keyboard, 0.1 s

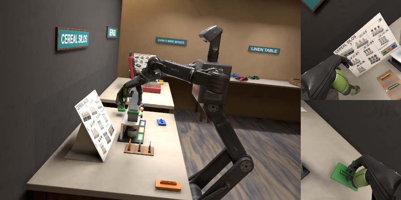R -169 531 2030, 0 100 0, -99 0 -11, 8, tips 14 35 125, 24 57 126, 6 58 126, -10 40 59, -21 39 54. L -66 315 1299, 0 100 0, 100 0 -5, 67, tips 15 -6 125, 24 -88 126, 6 -88 126, -10 -40 66, -22 -40 59. Base. Camera 605, 2 22 97, 99 -10 0

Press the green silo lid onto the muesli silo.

R> d3 r26 s13 x8 ring 0 1 -1 L> x1
